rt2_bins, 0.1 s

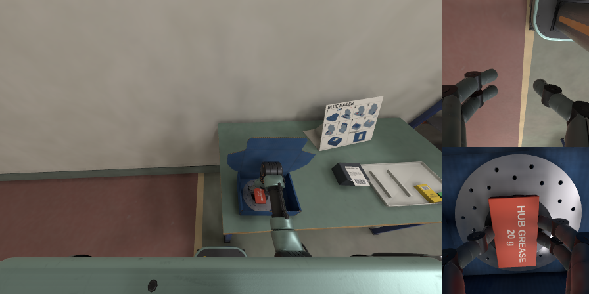R 423 -204 836, 0 -1 -100, 0 -100 1, 50, tips 0 -34 145, 12 33 146, -12 33 146. L -145 286 701, -24 0 -97, 0 -100 0, 44, tips 0 31 145, 12 -30 147, -12 -30 147. Base. Head 0 52. Camera 125 1 1596, 62 0 -78, 0 -100 0

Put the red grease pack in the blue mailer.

0 128 128 128 128 128 128 184 128 122 129 128 132 128 128 132 128 128 128 128 128 128 128 165 128 128 128 128 128 128 128 128 128 128 128 128 128 128
